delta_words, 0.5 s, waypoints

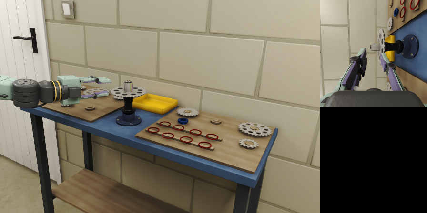R -188 268 898, 78 8 62, -5 100 -7, 34. Base. Camera 424, 1 35 94, 100 -3 0

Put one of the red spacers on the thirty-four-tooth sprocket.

R right 95 up 10 near 22 tipnear 25 ccw 6 tipleft 22 open 14 B500500500
